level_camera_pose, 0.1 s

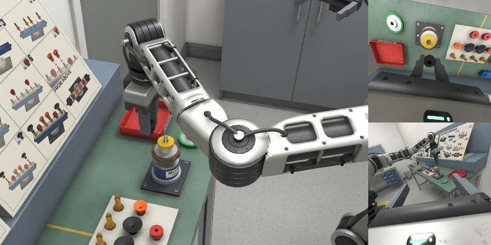R 340 546 1091, -71 7 -71, -70 6 71, 110. L -67 652 764, 0 100 0, -34 0 -94, 26. Base. Camera 807, 1 65 76, 100 -1 0
R585637523429507429430506571110 L483663441500600500466500406026 B500500500

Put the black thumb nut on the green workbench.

L480665441500600500426500433000
